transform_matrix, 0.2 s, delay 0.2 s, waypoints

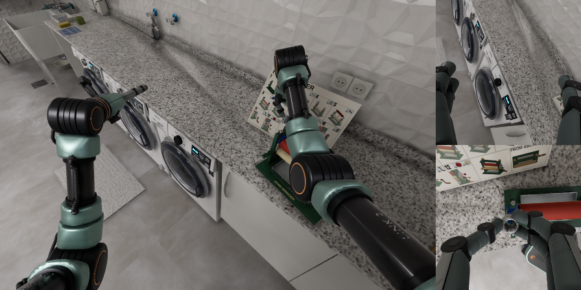R 694 -242 274, 16 -24 -96, -82 -58 0, 11, tips 0 -14 145, 12 13 146, -12 14 146. L 632 291 384, 87 7 -49, 29 -87 40, 126, tips 0 75 145, 12 -74 147, -12 -74 147. Base. Head 0 49. Camera 131 5 757, 66 0 -75, 0 -100 0
right matrix: 0.553 -0.817 0.163 0.694 -0.782 -0.576 -0.238 -0.242 0.288 0.004 -0.958 0.274; gripper: 0.011; thumb: 0.000 -0.014 0.145; index: 0.012 0.013 0.146; middle: -0.012 0.014 0.146
left matrix: 0.395 0.293 0.871 0.632 0.491 -0.868 0.069 0.291 0.776 0.400 -0.487 0.384; gripper: 0.126; thumb: 0.000 0.075 0.145; index: 0.012 -0.074 0.147; middle: -0.012 -0.074 0.147
base: 0.000 0.000 0.000
head: 0.001 0.850

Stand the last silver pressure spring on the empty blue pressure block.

right matrix: 0.553 -0.817 0.165 0.696 -0.783 -0.577 -0.231 -0.245 0.284 -0.001 -0.959 0.272; gripper: 0.000; thumb: 0.000 -0.008 0.143; index: 0.012 0.009 0.144; middle: -0.012 0.007 0.144
left matrix: 0.395 0.294 0.870 0.634 0.488 -0.870 0.072 0.286 0.778 0.396 -0.488 0.384
base: 0.000 -0.001 -0.002
head: -0.002 0.850
